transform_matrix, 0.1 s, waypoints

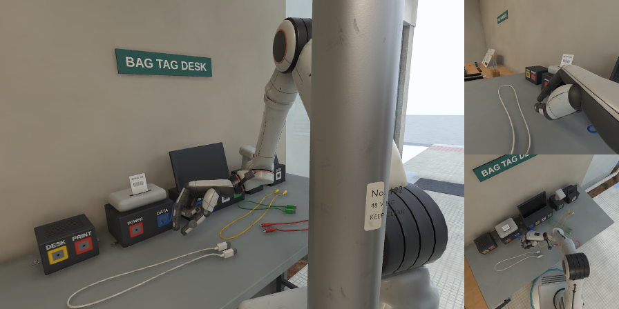R 487 264 917, -34 59 -74, 48 78 40, 0, tips 22 55 176, 23 81 178, 9 62 105, -14 57 93, -30 55 84. Base. Camera -208 278 1268, 95 -24 -20, -25 -97 -5
matrix: -0.809 0.482 -0.337 0.487 0.221 0.780 0.585 0.264 0.545 0.399 -0.738 0.917; gripper: 0.000; thumb: 0.022 0.055 0.176; index: 0.023 0.081 0.178; middle: 0.009 0.062 0.105; ring: -0.014 0.057 0.093; little: -0.030 0.055 0.084
base: 0.000 0.000 0.000

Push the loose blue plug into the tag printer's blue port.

matrix: -0.887 0.208 -0.412 0.480 -0.005 0.888 0.460 0.257 0.461 0.410 -0.787 0.921; thumb: 0.022 0.053 0.177; index: 0.023 0.082 0.178; middle: 0.009 0.061 0.106; ring: -0.014 0.058 0.093; little: -0.030 0.056 0.085
base: 0.000 0.000 0.001
